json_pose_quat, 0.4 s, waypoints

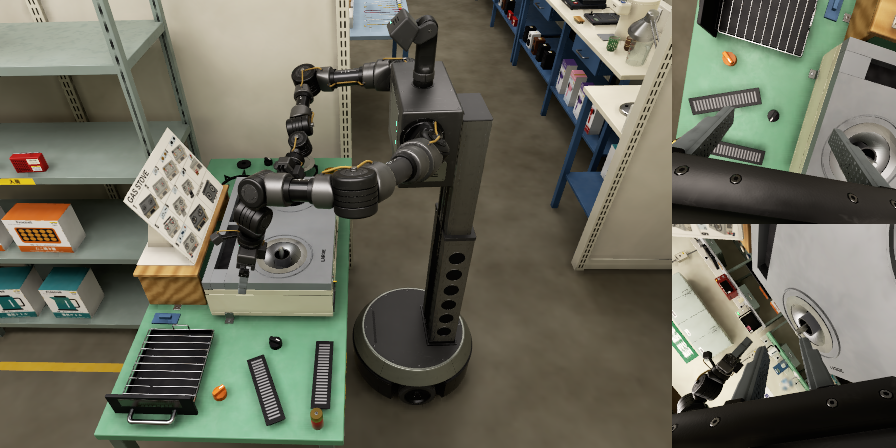R 513 118 1133, 29 86 -41, -39 -29 -87, 36. L 577 505 1167, 24 0 -97, 0 -100 0, 110. Base. Camera 302 1419 2120, 2 -76 -65, -100 0 -4
{"right": {"position": [0.513, 0.118, 1.133], "rotation": [0.542, -0.802, 0.252, -0.012], "gripper": 0.036}, "left": {"position": [0.577, 0.505, 1.167], "rotation": [0.001, 0.992, -0.001, 0.123], "gripper": 0.110}, "base": [0.000, 0.000, 0.000]}

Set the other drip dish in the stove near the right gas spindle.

{"right": {"position": [0.505, 0.041, 1.153], "rotation": [0.587, -0.673, 0.450, 0.008]}, "left": {"position": [0.577, 0.506, 1.166]}}
